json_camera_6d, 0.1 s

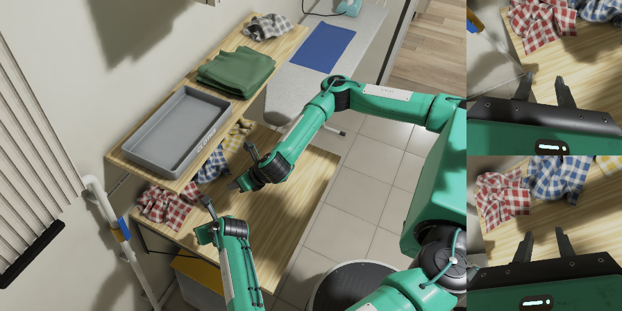R 7 90 1236, -53 27 80, 65 -48 59, 40. L -85 218 1128, -38 13 92, 87 -28 40, 40. Base. Camera 1110, -1 -64 -77
{"right": {"position": [0.007, 0.090, 1.236], "rotation": [-0.539, -0.839, -0.080, 0.652, -0.476, 0.591], "gripper": 0.040}, "left": {"position": [-0.085, 0.218, 1.128], "rotation": [-0.309, -0.951, 0.003, 0.872, -0.282, 0.401], "gripper": 0.040}, "base": [0.000, 0.000, 0.000]}

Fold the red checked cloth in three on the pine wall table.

{"right": {"position": [-0.025, 0.110, 1.246], "rotation": [-0.616, -0.779, -0.121, 0.612, -0.569, 0.549], "gripper": 0.040}, "left": {"position": [-0.111, 0.232, 1.144], "rotation": [-0.396, -0.918, 0.001, 0.848, -0.365, 0.384], "gripper": 0.040}, "base": [0.000, 0.000, 0.000]}
